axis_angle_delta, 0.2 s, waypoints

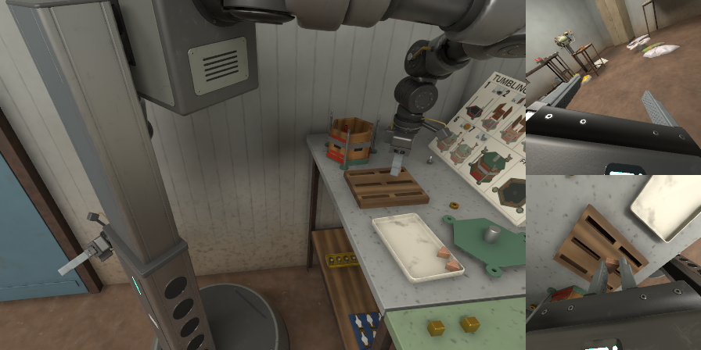R 463 -353 955, -1 0 -100, -97 -23 0, 21. L -285 219 747, -99 -1 -14, 8 77 -63, 110. Base. Camera -263 -580 1422, 57 59 -57, 70 -72 -5

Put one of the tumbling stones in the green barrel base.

right position: 3.6 4.9 1.4; rotation: -0.56 -0.79 0.24 0.3; gripper: 0.0
left position: 0.0 0.0 0.0
base: -0.1 0.0 0.0
